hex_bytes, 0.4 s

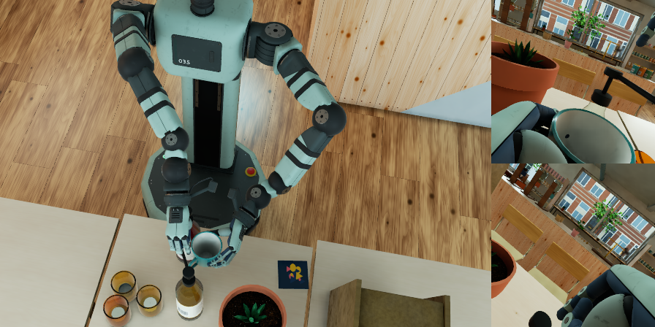R -59 1396 656, 19 91 -38, -13 -36 -92, 0, tips 18 37 68, 15 41 105, 5 37 63, -8 34 56. L -9 1529 722, -90 35 -26, -29 -3 96, 74, tips 12 7 104, 17 -81 106, 3 -78 105, -11 -77 102. Camera 1715, 5 83 55, 100 -6 0

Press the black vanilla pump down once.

81D8F79237CF8938CAFFF8008008008008008008008008008008008008FF84FA4971F7ED84E439800800800800800800800800800800800800
